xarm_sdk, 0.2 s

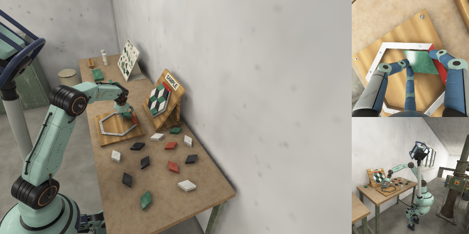R 393 462 58, 3 39 -92, 52 -79 -32, 34, tips 0 -11 147, 47 26 147, -9 5 147. Base. Camera 278 -595 871, 33 70 -63, 91 -41 3
arm.set_servo_cartesian([392.6, 461.6, 57.7, -160.9, -13.0, 29.0])
arm.set_gripper_position(201)
arm.move_thumb(0.0, -10.9, 147.0)
arm.move_index(46.7, 25.6, 146.9)
arm.move_middle(-9.3, 4.8, 147.1)
base.move(0.0, 0.0, 0.0)

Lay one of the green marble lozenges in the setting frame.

arm.set_servo_cartesian([392.1, 461.6, 49.4, -161.5, -13.9, 29.1])
arm.set_gripper_position(113)
arm.move_thumb(0.0, -9.8, 146.6)
arm.move_index(37.8, 19.7, 146.1)
arm.move_middle(-3.3, 5.7, 144.6)
base.move(0.0, 0.1, 0.0)
